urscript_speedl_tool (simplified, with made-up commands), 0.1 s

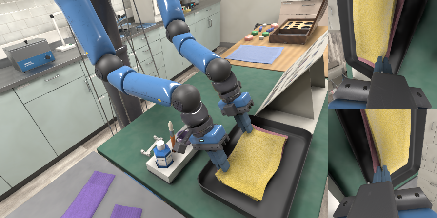R 97 466 369, 36 88 -30, 68 -47 -57, 4. L 213 466 511, 36 88 -30, -68 47 57, 4. Base. Camera 507, -9 56 83, 99 15 0

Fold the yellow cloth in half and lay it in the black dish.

right: speedl(in_tool([0.002, -0.003, 0.003, 0.03, 0.01, 0.01]), a=5)
right: rq_move(189)
left: speedl(in_tool([0.000, 0.000, 0.000, 0.00, 0.00, 0.00]), a=5)
left: rq_move(189)
set_base([0.000, 0.000, 0.00])
